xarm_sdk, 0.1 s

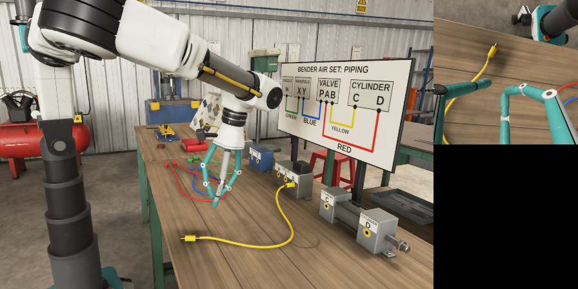R 314 -463 95, -14 17 -98, 57 82 6, 17, tips 0 -35 199, 4 1 197, -5 1 198. Camera -57 -1014 419, 54 80 -27, 83 -56 0
arm.set_servo_cartesian([313.7, -462.8, 95.5, 176.6, -12.0, 145.8])
arm.set_gripper_position(84)
arm.move_thumb(0.0, -35.3, 199.3)
arm.move_index(4.3, 0.6, 197.2)
arm.move_middle(-5.1, 1.4, 197.8)

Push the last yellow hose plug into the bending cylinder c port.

arm.set_servo_cartesian([252.8, -474.3, 76.0, 179.6, -18.4, 140.0])
arm.set_gripper_position(11)
arm.move_thumb(0.0, -35.4, 199.3)
arm.move_index(0.6, 0.6, 196.0)
arm.move_middle(-0.7, 0.5, 196.6)
